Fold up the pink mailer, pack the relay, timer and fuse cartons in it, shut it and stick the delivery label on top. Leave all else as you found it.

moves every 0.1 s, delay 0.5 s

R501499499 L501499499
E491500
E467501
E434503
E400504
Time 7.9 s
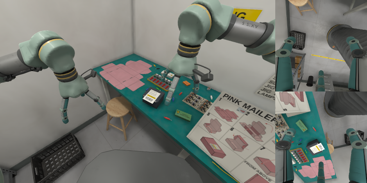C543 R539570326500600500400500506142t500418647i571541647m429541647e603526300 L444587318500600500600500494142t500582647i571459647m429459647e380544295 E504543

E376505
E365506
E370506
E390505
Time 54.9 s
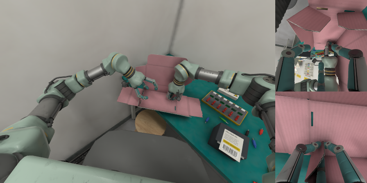C550 R558639353500600503421498561000t500492645i504505645m495504646e604564302 L517611345566574491474533591066t500541647i535479646m464480647e418585320 E509549

L500501502
hold
hold
hold
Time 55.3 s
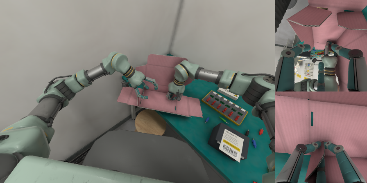C550 R558639353500600503421498561000t500492645i504505645m495504646e604564302 L517611345567574491474534591066t500541647i535479646m464480647e418585320 E509549

L475502506493496497500
L449505511486492494500
L427507514480488492500
L423509511478486491500
L428515501475482490500
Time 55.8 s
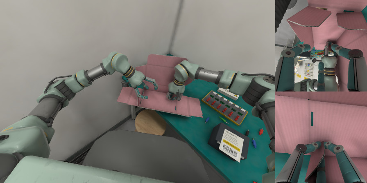C550 R558639353500600503421498561000t500492645i504505645m495504646e604564302 L517611345567574491474534591066t500541647i535479646m464480647e418585320 E509549

L436523488471478489500e452523448
L445533472466472488500
L451539459462468487500
L456542453461466486500
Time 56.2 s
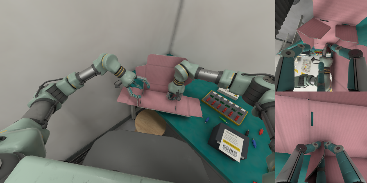C550 R558639353500600503421498561000t500492645i504505645m495504646e604564302 L501613348572568487469549581066t500541647i535479646m464480647e403588312 E509549

L459543452462467486500e456502424
L469547463468473489500e470499442
L479553476477480493500
L494559492486489496500
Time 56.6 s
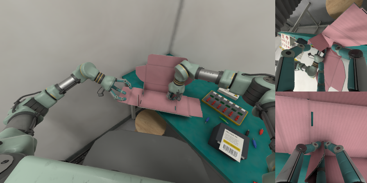C550 R558639353500600503421498561000t500492645i504505645m495504646e605563302 L479621343584552487459577549066t500541647i535479646m464480647e386596291 E509549

L503562504494495498500
L509550517
L510532527
L509512532
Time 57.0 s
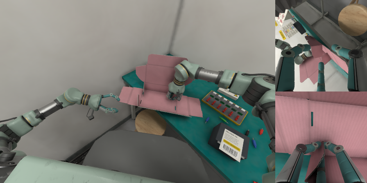C550 R558639353500600503421498561000t500492645i504505645m495504646e605564302 L467635329593536502464593497066t500541647i535479646m464480647e375598270 E509549

L508497533501500502500
L505481524502500504500
L502467514504501506500
L502458505507502509500
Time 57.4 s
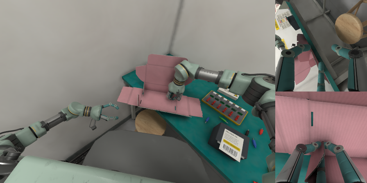C550 R558639353500600503421498561000t500492645i504505645m495504646e605564302 L467654330594533506468594487066t500541647i535479646m464480647e384608271 E509549

L506454502511503513500
L512453501519505519500
L517454500528506524500m500499500e484463514
L524462499537505521500
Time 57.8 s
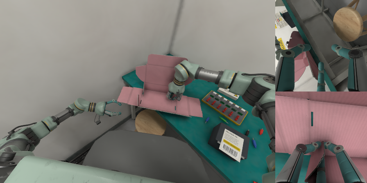C550 R558639353500600503421498561000t500492645i504505645m495504646e605564302 L469653340593535506465593489066t500541647i535479646m464480647e385607277 E509549

L529472498543504513500m501498500
L535485496542503502500
L538493494537502493500
L539498492526501491500e515533488
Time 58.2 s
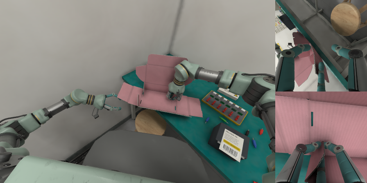C550 R558639353500600503421498561000t500492645i504505645m495504646e605564302 L471638341586550509450586505066t500541647i535479646m464480647e379594281 E509549

L538500492e520532495
L537500494506501498500m501498500
L536499497503502502500
L531495505504506508500
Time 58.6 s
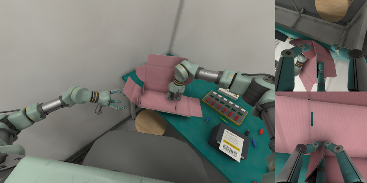C550 R558639353500600503421498561000t500492645i504505645m495504646e605564302 L480629340580552531439566544066t500541647i535479646m464480647e379596279 E509549

L526490514505511515500m500498500
L522487520506513520500
L523489519505513521500
L525493512502510520500m495492503
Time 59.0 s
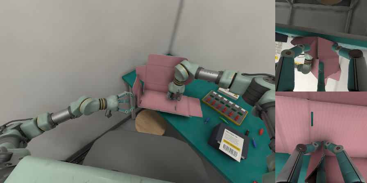C550 R558639353500600503421498561000t500492645i504505645m495504646e605564302 L493628338583540538445561556066t500541647i535479646m464480647e386606279 E509549

L525498506498506519500m495491503e531480544
L520501502493503522500
L515502502490501527500i498501500
L511502504488500532500
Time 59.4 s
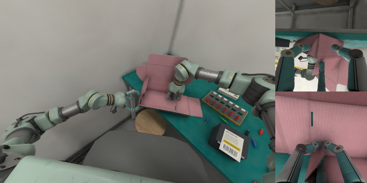C550 R559639353500600503421499562000t500492645i504505645m495504646e605564302 L501625342580551532443548566063t500541647i536479646m468484644e394602294 E509549

L509503504487500535500m502500500
L508504504487500536500i498500500m503501500
L507504504487500536500m503502500
L506505503487500536500i497501500m502503500
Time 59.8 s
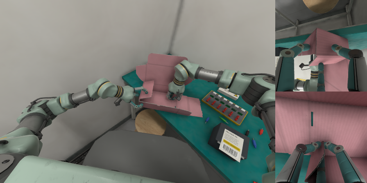C550 R558639353500600502421499561000t500492645i504505645m495504646e604564302 L507625343568569525438536570070t500541647i537479646m461476647e404595308 E509549

L505505503488500535500m502503500
L503504502491499526500m502503500
Lm502503500
hold
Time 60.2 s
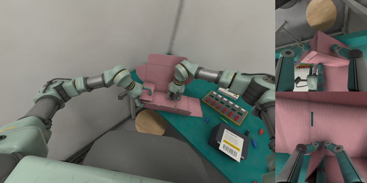C550 R558639353500600502421499561000t500492645i504505645m495504646e604564302 L510626344537592513427520566069t500541647i537479647m463475647e423580324 E509549

hold
hold
Lm502502499
L499503500501500500500t500495500i499501500m505504500
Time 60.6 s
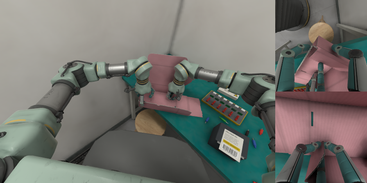C550 R557639353500600502421498561000t500492645i504505645m495504646e604563302 L510628344503600501423501564067t500541647i536479647m464478647e440568331 E509549

L497509498504499499500i500501500
L495515496506498499500t500495500
L494518495508498498500t500500499m502501499
L494518494508498498500t500494498i492504498m509504497
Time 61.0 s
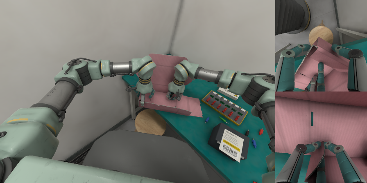C550 R558639353500600502421499561000t500492645i504505645m495504646e604563302 L510628344501600500423500564067t500541647i535479647m464478647e441568331 E509549

L494515495508498498500m508504498
L495512495506498499500
L495508496504499499500t500499500
L495505497503500500500
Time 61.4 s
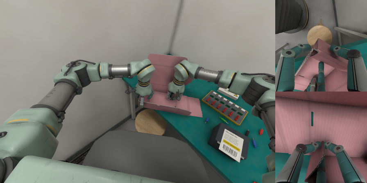C550 R558639353500600502421499561000t500492645i504505645m495504646e604563302 L509632343502600507422497563062t500536647i536480647m466481647e438571330 E509549

L495504497503500500500
L495504497
L495503497502500500500t500496500i497502500m507504499
L495502498
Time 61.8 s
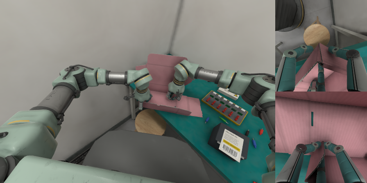C550 R558639353500600502421499561000t500492645i504505645m495504646e604563302 L507636341504599515421494561050t500531645i528484645m470482646e435575329 E509549

L496501498501500500500i497502500
L496501498t500497500i497502500m509505498
L495501498t500498500
L495501498500500500500
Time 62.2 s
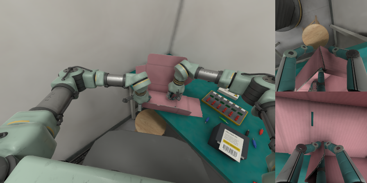C550 R558639353500600502421499561000t500492645i504505645m495504646e604563302 L506637340504598518421492560049t500530645i527484645m469482646e433575328 E509549

L495501498
L495500498
L495500498t500499499i498501499m510506497
L495500498500499500500t500498499i497502499m512507497
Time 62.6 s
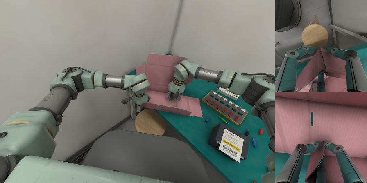C550 R558639353500600502421499561000t500492645i504505645m495504646e604563302 L505637339505598520421492560043t500526645i524486645m470483646e432576328 E509549

Lt500495499i494503498m515509496
Lt500495499i494503498m516509495
Lt500495499i494503498m517510494
Lt500495499i494503499m518511494
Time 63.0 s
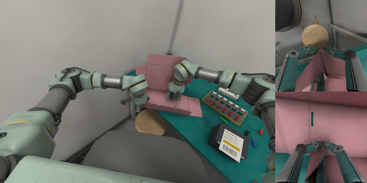C550 R558639353500600502421499561000t500492645i504505645m495504646e604563302 L504637339505598520421492561042t500525645i523487645m470482647e431576327 E509549

Lt500494498i495503498m519512493
Lt500494498i494504498m520512492
Lt500494499i494504498m521513492
Lt500494498i495503498m521513491
